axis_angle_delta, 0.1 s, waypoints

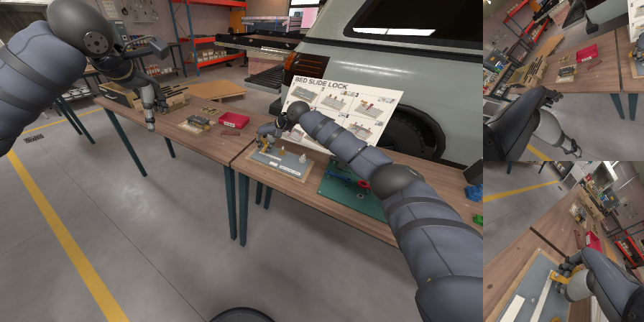R 699 -141 38, 12 -6 -99, 64 77 3, 11, tips 15 32 124, 24 58 126, 7 58 125, -10 43 56, -22 41 51. L 574 204 248, 0 0 -100, -100 0 0, 96, tips 15 12 123, 21 -106 124, 4 -106 125, -13 -107 122, -28 -104 102. Base. Camera 135 -5 453, 75 -5 -66, -6 -100 0

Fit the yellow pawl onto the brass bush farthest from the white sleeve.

right position: 0.2 -0.1 0.0; rotation: 0.58 0.81 -0.01 4.3; gripper: 0.0; thumb: 0.3 1.9 -0.6; index: -0.2 -1.2 -0.5; middle: -0.2 -0.9 -0.5; ring: 0.0 0.0 0.0; little: 0.1 -0.1 0.0
left position: 0.0 0.0 0.0
base: 0.0 0.0 0.0
